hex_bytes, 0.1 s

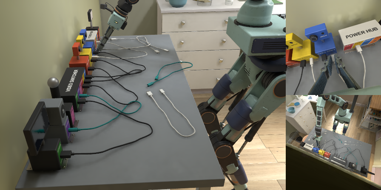R -213 461 1240, -56 83 -2, -3 0 100, 11. Base. Camera 1313, -1 51 86, 100 2 0

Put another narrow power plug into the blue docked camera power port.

8177FC80F810808800FFF800800800
